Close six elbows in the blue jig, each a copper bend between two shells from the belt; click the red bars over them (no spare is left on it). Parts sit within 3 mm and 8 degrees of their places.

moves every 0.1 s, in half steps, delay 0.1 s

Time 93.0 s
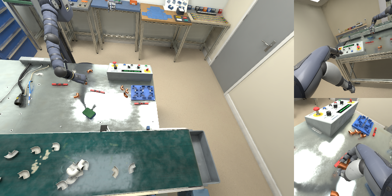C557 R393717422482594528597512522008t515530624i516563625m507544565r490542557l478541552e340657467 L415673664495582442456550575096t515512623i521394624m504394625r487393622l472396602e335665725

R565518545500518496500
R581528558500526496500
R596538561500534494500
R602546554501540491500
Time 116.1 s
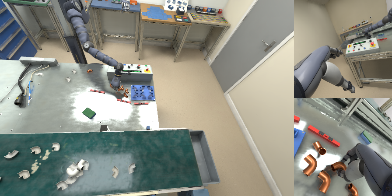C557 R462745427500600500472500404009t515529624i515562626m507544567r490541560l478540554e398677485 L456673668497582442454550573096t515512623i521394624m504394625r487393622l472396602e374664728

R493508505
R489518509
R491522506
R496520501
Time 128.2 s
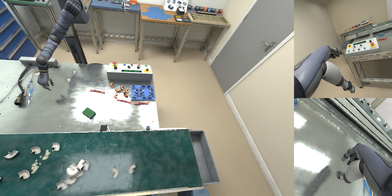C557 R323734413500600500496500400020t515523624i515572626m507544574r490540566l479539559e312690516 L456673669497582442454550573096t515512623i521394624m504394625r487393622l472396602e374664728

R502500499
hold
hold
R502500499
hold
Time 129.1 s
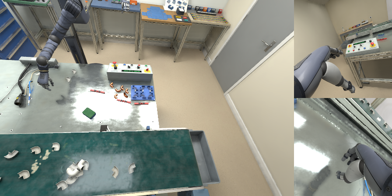C557 R323734413500600500496500400020t515523624i515572626m507544574r490540566l479539559e312690516 L456673669497582442454550573096t515512623i521394624m504394625r487393622l472396602e374664728

B521500498
B530500497
B538500497
B546500496
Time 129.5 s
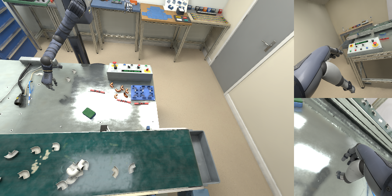C557 R332734414500600500495500400020t515523624i515572626m507544574r490540566l479539559e320690517 L467673669496582442454550574096t515512623i521394624m504394625r487393622l472396602e383664728

B553500495
B558500494
B562500493
B566499492
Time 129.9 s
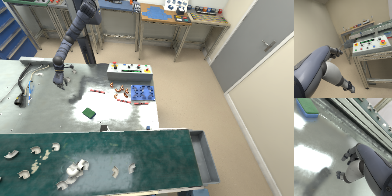C557 R353734417500600500494500400020t515523624i515572626m507544574r490540566l479539559e341690520 L492673670495582442455550574096t515512623i521394624m504394625r487393622l472396602e407664730

B568499492
B568500494
B566500495
B564499492
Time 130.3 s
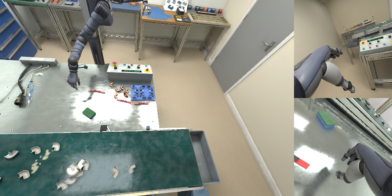C557 R380734420500600500492500400020t515523624i515572626m507544574r490540566l479539559e369690523 L523673670494582442457550575096t515512623i521394624m504394625r487393622l472396602e440664732

B560499492
B555500495
B549500497
B542500496
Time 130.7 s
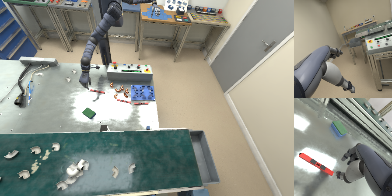C557 R402734422500600500490500401020t515523624i515572626m507544574r490540566l479539559e394690526 L551673669493582443458550576096t515512623i521394624m504394625r487393622l472396602e469664733

B534500496
B525500497
B516500498
B507500499
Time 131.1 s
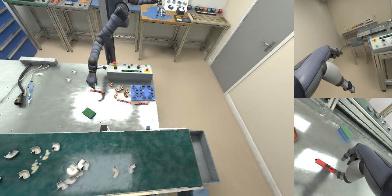C557 R414734424500600500489500401020t515523624i515572626m507544574r490540566l479539559e409690527 L565673669492581443459550576096t515512623i521394624m504394625r487393622l472396602e486664734

hold
hold
R494512500500502500500
R493526503500506500500
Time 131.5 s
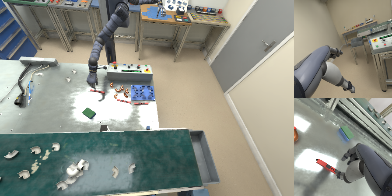C557 R414734424500600500488500401020t515523624i515572626m507544574r490540566l479539559e411690527 L565673669492581443460550577096t515512623i521394624m504394625r487393622l472396602e488664734

R496538501
R500546500
R500548500
R500546500
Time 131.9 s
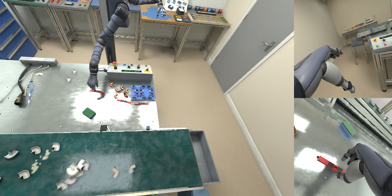C557 R413743424500600501486501401020t515523624i515572626m507544574r490540566l479539559e413692528 L566673669492581443459550576096t515512623i521394624m504394625r487393622l472396602e488664734

R500536500
R500524500
R500514500
R500510500t500504500i500495500
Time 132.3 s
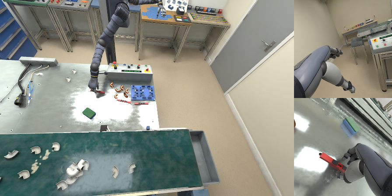C557 R413750424500600501486501401020t515523624i515572626m507544574r490540566l479539559e415694527 L566673669492582443459550577096t515512623i521394624m504394625r487393622l472396602e488664734

R500506500t500505500
R500504500i500494500
Rt500504500i500494500
Rt500504500i500494500
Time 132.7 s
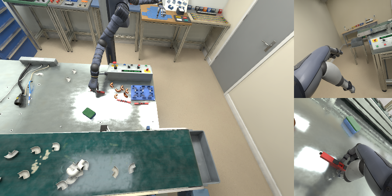C557 R413752424500600500486500401013t515527624i515566626m507544574r490540566l479539559e415694527 L566673669492582443459550577096t515512623i521394624m504394625r487393622l472396602e488664734

Rt500504500i501494500
Rt500504500i501494500
Rt500504500i501495500
R500498500t500501500i500497499
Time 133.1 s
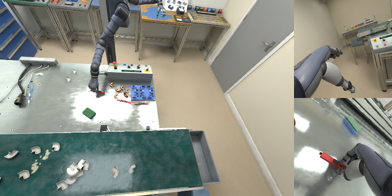C557 R413751424500600500486500401006t515531625i516560626m507544574r490540566l479539559e415694527 L566673669492581443459550577096t515512623i521394624m504394625r487393622l472396602e488664734

R506476498501500497500t500505498i501493497m500500498r500500499l500500499
R518452491504500494500m500500497r500500497l500500497
R548438470513498484500t501507498i501493498m500500497
R579436451522498474500i501494499m500500497r500500497l500500497
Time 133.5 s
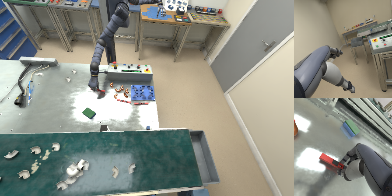C557 R416745423504600503486504401005t515531624i516558625m507544572r491540564l479539557e414693526 L566673669492581443460550576096t515512623i521394624m504394625r487393622l472396602e488664734

R601446440526498472500m500500497r499500497
R608462435525500477500m500500497l500501498
R611474434521504483500
R614484435513510490500m500500497r500501498l500501499
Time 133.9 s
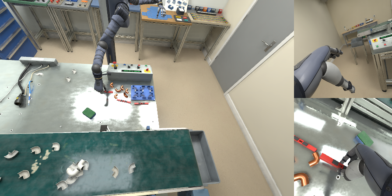C557 R439734410522595521489524404005t515532624i516559626m507544568r490540561l479540555e421685506 L566673669492582443459550577096t515512623i521394624m504394625r487393622l472396602e488664734

R612502435500518506500
R606522438488526524500
R588542450479530532500
R565552463471530535500
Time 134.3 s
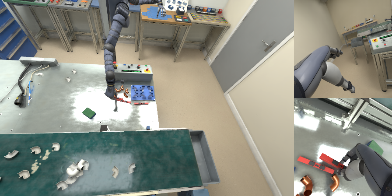C557 R463737396517597516472521406005t515532624i516559626m507544566r490541559l478541554e439680490 L566673669492582443459550576096t515512623i521394624m504394625r487393622l472396602e488664734

R539542478477522529500
R521526487483512518500
R509514494490506508500
hold
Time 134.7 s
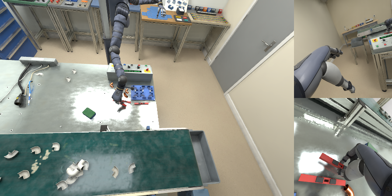C557 R470745391501600500457501410005t515532624i516559626m507544566r490541559l478541554e452682488 L566673669492582443459550577096t515512623i521394624m504394625r487393622l472396602e488664734

hold
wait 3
R499500503
hold
R501500502
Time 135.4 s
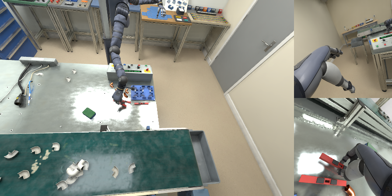C557 R470745391500600500457500410005t515532624i516559626m507544566r490541559l478541554e452682488 L566673669492582443459550577096t515512623i521394624m504394625r487393622l472396602e488664734

hold
hold
hold
R506506493
R513514488
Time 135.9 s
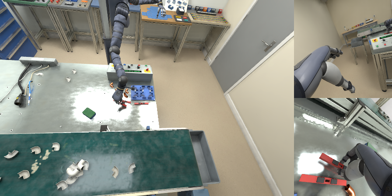C557 R470746391500600500457500410005t515532624i516559626m507544566r490541559l478541554e452682488 L566673669492582443459550577096t515512623i521394624m504394625r487393622l472396602e488664734

R510518492
R504520499
R500514500
R500508500t501505499i501495498r500501500
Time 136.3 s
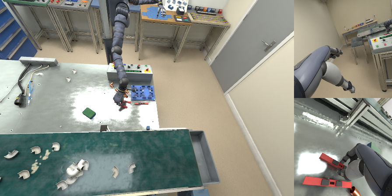C557 R472750389500600500457500410005t515532624i516559626m507544566r490541559l478541554e457681486 L566673669492582443459550577096t515512623i521394624m504394625r487393622l472396602e488664734

Rt500502500i500498500r500501500
R500502500t500499500i500501500r500499500
Rt500498500i500502500r500499500
R500498500t500497500i500503500
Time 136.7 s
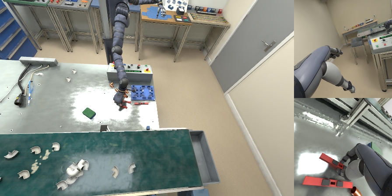C557 R472751389500600500457500410007t515530624i516560626m507544566r490541559l478541554e458681486 L566673669492582443459550577096t515512623i521394624m504394625r487393622l472396602e488664734

R500488500t500496500i499504500
R498478501t500494500i499509500m500499503r500500502l500500502
R498468501t500496500i499507499m500498504r500499503
R500460500m500498504r500498503
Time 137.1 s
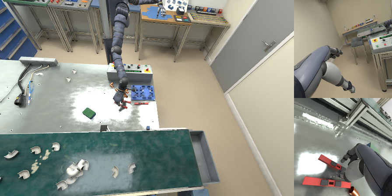C557 R472747389500600500457500410015t515525624i515567626m507543568r490541560l478540555e456681486 L566673669492582443459550577096t515512623i521394624m504394625r487393622l472396602e488664734

R500460500m500499503r500499503l500500502
R500470500
R500484500m499501502l500500502
Rr500501502l501499503
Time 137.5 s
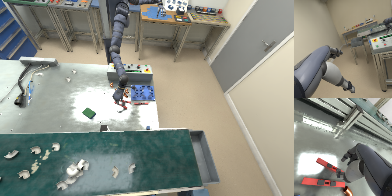C557 R472740389500600499457500410017t515524624i515569625m507542571r490539564l478540557e453681486 L566673669492581443459550577096t515512623i521394624m504394625r487393622l472396602e488664734

Rr500501502
Rm500501502l501499501
R501498502
R509488505502498499500
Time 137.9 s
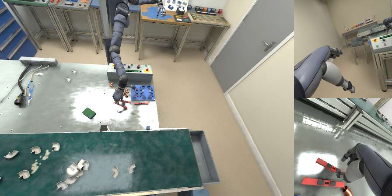C557 R472739389500600500457500410018t515524624i515570625m506543573r490540566l479539560e453681486 L566673669492582443459550577096t515512623i521394624m504394625r487393622l472396602e488664734

R521478509501494497500
R538458515502488495500
R555438523504484494500
R570418530503480492500
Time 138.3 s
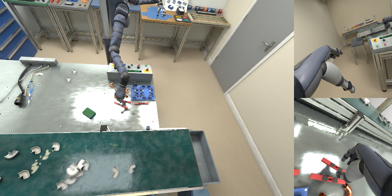C557 R478732392503600501463502407018t515524624i515570625m506543574r490540566l479539560e451681487 L566673669492582443459550577096t515512623i521394624m504394625r487393622l472396602e488664734

R580410532505476491500
R584406533505474491500
R585406535505472491500
R585406535505472491500e517474478
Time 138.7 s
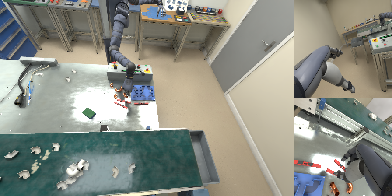C557 R496712399508600505480506402018t515524624i515570625m506543574r490540566l479539560e451680486 L566673669492582443459550577096t515512623i521394624m504394625r487393622l472396602e488664734

R584404533505472491500e522466474
R584404533505472491500e530462473
R587406534505470491500e534458473
R587412538505470491500e534456473
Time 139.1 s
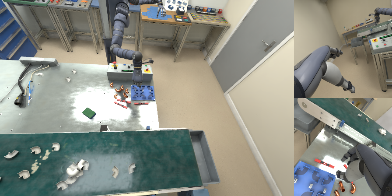C557 R515692407513599510502510401018t515524624i515570625m506543574r490540566l479539560e456674481 L566673669492582443460550577096t515512623i521394624m504394625r487393622l472396602e488664734

R588418547505470491500
R590432558503470492500
R593448570501470493500
R592470584502468495500
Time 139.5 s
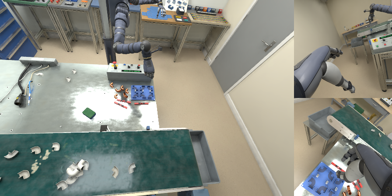C557 R535675419515598516525512404018t515524624i515570625m506543574r490540566l479539560e464665476 L566673669492582443459550577096t515512623i521394624m504394625r487393622l472396602e488664734

R591486591502468495500
R588496596502468495500e517486495
R587498599501468493500e519482494
R585500599501466493500e519480494
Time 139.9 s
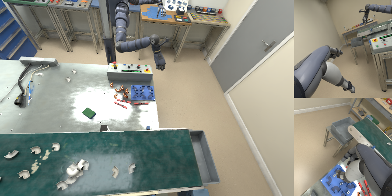C557 R555672440513597520549511413018t515524624i515570625m506543574r490540566l479539560e469661475 L566673669492582443459550577096t515512623i521394624m504394625r487393622l472396602e488664734

R581500603500466496500e526476494
R570502610499466496500e526478496
R562500615498466494500
R549500622498466494500
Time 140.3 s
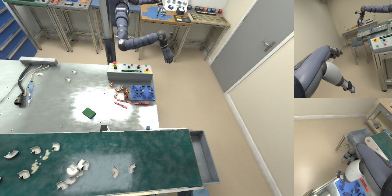C557 R571672463510597522570509429018t515524624i515570625m506543574r490540566l479539560e474655474 L566673669492582443459550577096t515512623i521394624m504394625r487393622l472396602e488664734

R536500628497466497500
R529500631495466498500
R525500632495464498500
R517500633493464499500
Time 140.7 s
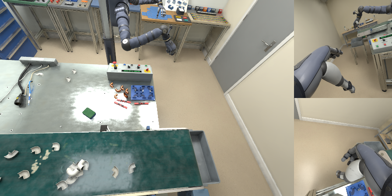C557 R579672491506598520586505449018t515524624i515570625m506543574r490540566l479539560e481655475 L566673669492582443460550577096t515512623i521394624m504394625r487393622l472396602e488664734

R504498632493466499500
R488498630491466499500
R473500630488464498500
R458500627488466498500
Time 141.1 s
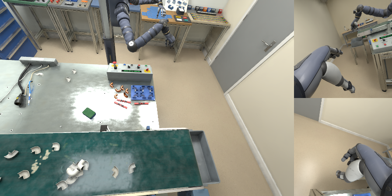C557 R578672520502599513596502473018t515524624i515570625m506543574r490540566l479539560e492661480 L566673669492582443459550577096t515512623i521394624m504394625r487393622l472396602e488664734

R449500620487466501500
R450498606487470501500
R457498591489474500500
R470500564492482501500
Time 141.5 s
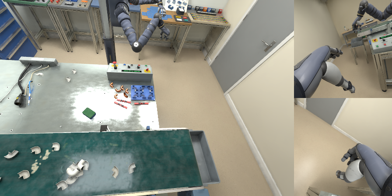C557 R567672545501600503600499497018t515524624i515570625m506543574r490540566l479539560e501665487 L566673669492582443460550577096t515512623i521394624m504394625r487393622l472396602e488664734

R483502537496488501500
R492500516
hold
hold
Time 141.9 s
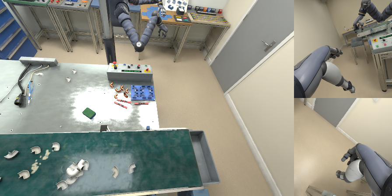C557 R564672553500600500600500505018t515524624i515570625m506543574r490540566l479539560e507666491 L566673669492582443459550577096t515512623i521394624m504394625r487393622l472396602e488664734

hold
B501500500
B505500501
B512500501
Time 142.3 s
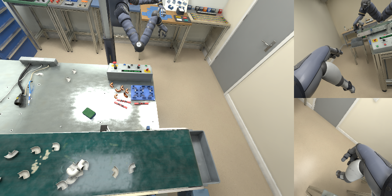C557 R564672553500600500600500505018t515524624i515570625m506543574r490540566l479539560e507666491 L566673669492581443460550576096t515512623i521394624m504394625r487393622l472396602e488664734

B520500502
B528500502
B536500503
B543500503
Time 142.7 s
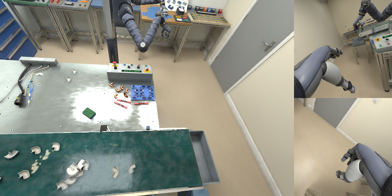C557 R574672554500600501600500505018t515524624i515570625m506543574r490540566l479539560e516666491 L575673670493582443459550576096t515512623i521394624m504394625r487393622l472396602e496664735

B550500504
B555500505
B560500505
B564500505
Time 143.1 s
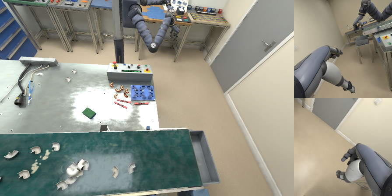C557 R598672556500600501600500506018t515524624i515570625m506543574r490540566l479539560e538666493 L598673673493582442458550576096t515512623i521394624m504394625r487393622l472396602e516664736

B566501506
B568501506
B569500504
B569500503
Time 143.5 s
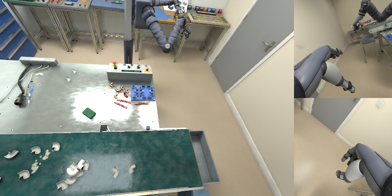C557 R629672561500600501600500508018t515524624i515570625m506543574r490540566l479539560e570666497 L626673677494581442457550575096t515512623i521394624m504394625r487393622l472396602e543664739

B567500506
B565501506
B562500505
B557500503
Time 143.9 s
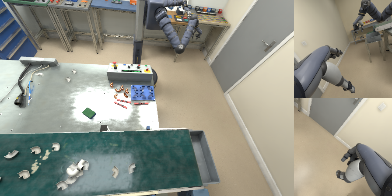C557 R659672566500600501600500510018t515524624i515570625m506543574r490540566l479539560e601666501 L655673682495582442456550574096t515512623i521394624m504394625r487393622l472396602e571664742

B552500504
B546500504
B539500503
B532500503
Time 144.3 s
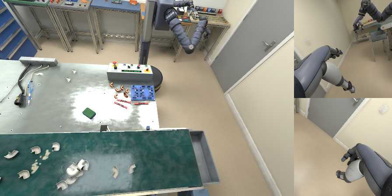C557 R682672569500600501599500511018t515524624i515570625m506543574r490540566l479539560e626666504 L677673685495581442455550574096t515512623i521394624m504394625r487393622l472396602e593664745

B524500502
B516500501
B508500501
B508500500
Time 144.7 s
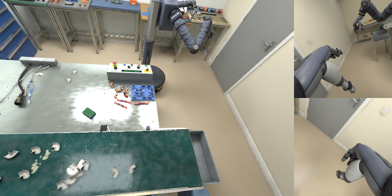C557 R692672571500600500599500511018t515524624i515570625m506543574r490540566l479539560e638666505 L686673687496581442454550574096t515512623i521394624m504394625r487393622l472396602e603664747

B519500499
B532500500
B536500500
B530500500
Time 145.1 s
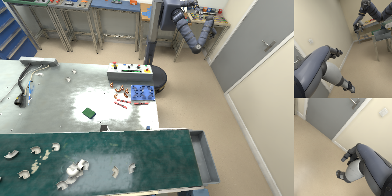C557 R700671572501600501599499511018t515524624i515570625m506543574r490540566l479539560e646666506 L694673688497582442455550574096t515512623i521394624m504394625r487393622l472396602e611664748

B515500500
B505500499
B504500495
B509500491
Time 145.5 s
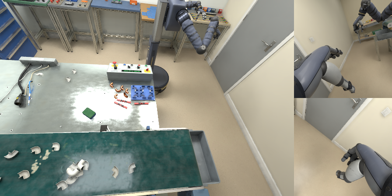C557 R708672573500600500599500511018t515524624i515570625m506543574r490540566l479539560e654666507 L703674689496581442455550574096t515512623i521394624m504394625r487393622l472396602e620664749

B514500487
B519500484
B523500481
B527500478
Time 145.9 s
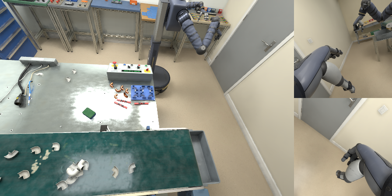C557 R713672568500600501600500507018t515524624i515570625m506543574r490540566l479539560e656666505 L712674685493581442458550575096t515512623i521394624m504394625r487393622l472396602e630664748

R490496497 L490494497 B531500474
B535499470
B539499467
B542499465
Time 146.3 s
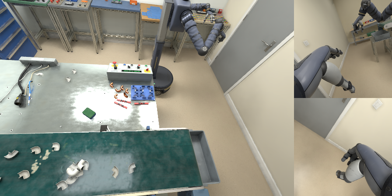C557 R721671558501600500600500498018t515524624i515570625m506543574r490540566l479539560e660666501 L730673674489581443464550579096t515512623i521394624m504394625r487393622l472396602e654664745

B546499463
B549498459
R497498497 L499498498 B552498456
B555498454
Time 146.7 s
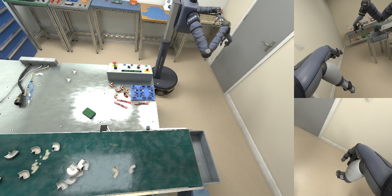C557 R734672544500600500599500486018t515524624i515570625m506543574r490540566l479539560e666666494 L757673658482581445474550583096t515512623i521394624m504394625r487393622l472396602e688664737

B558497453
B561497450
B564497449
B566497447
